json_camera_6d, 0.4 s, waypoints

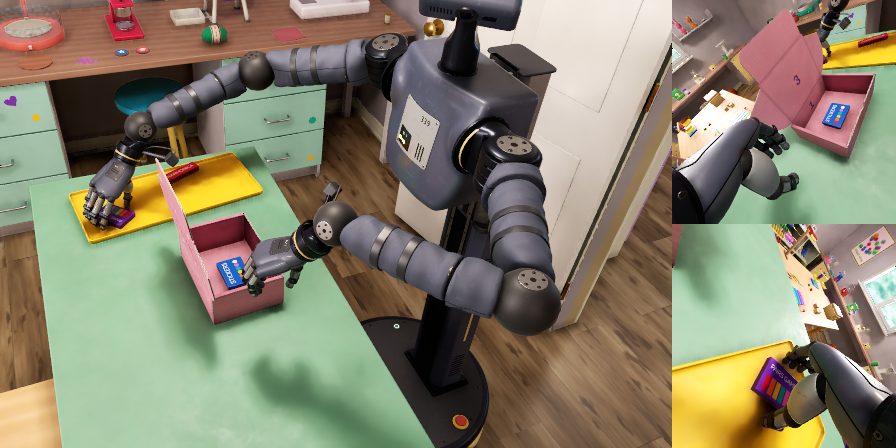R -534 -26 1498, -28 67 69, -39 57 -72, 79, tips 15 0 125, 21 94 126, 4 94 125, -13 94 121, -28 96 107. L -112 104 1151, -6 67 74, 99 14 -5, 37, tips 15 -21 124, 21 -73 125, 4 -73 125, -13 -73 122, -28 -75 109. Base. Camera 1853, 7 -76 -64
{"right": {"position": [-0.534, -0.026, 1.498], "rotation": [0.878, 0.468, -0.103, -0.390, 0.574, -0.720], "gripper": 0.079, "thumb": [0.015, 0.000, 0.125], "index": [0.021, 0.094, 0.126], "middle": [0.004, 0.094, 0.125], "ring": [-0.013, 0.094, 0.121], "little": [-0.028, 0.096, 0.107]}, "left": {"position": [-0.112, 0.104, 1.151], "rotation": [0.141, -0.731, 0.668, 0.989, 0.141, -0.054], "gripper": 0.037, "thumb": [0.015, -0.021, 0.124], "index": [0.021, -0.073, 0.125], "middle": [0.004, -0.073, 0.125], "ring": [-0.013, -0.073, 0.122], "little": [-0.028, -0.075, 0.109]}, "base": [0.000, 0.000, 0.000]}

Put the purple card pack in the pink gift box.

{"right": {"position": [-0.534, -0.026, 1.499], "rotation": [0.878, 0.468, -0.103, -0.390, 0.575, -0.719], "gripper": 0.068, "thumb": [0.015, 0.004, 0.125], "index": [0.021, 0.087, 0.125], "middle": [0.004, 0.085, 0.125], "ring": [-0.013, 0.085, 0.121], "little": [-0.028, 0.084, 0.109]}, "left": {"position": [-0.112, 0.103, 1.151], "rotation": [0.141, -0.731, 0.668, 0.989, 0.141, -0.054], "gripper": 0.036, "thumb": [0.015, -0.021, 0.124], "index": [0.021, -0.072, 0.125], "middle": [0.004, -0.074, 0.125], "ring": [-0.013, -0.073, 0.122], "little": [-0.028, -0.075, 0.110]}, "base": [0.000, 0.000, -0.001]}
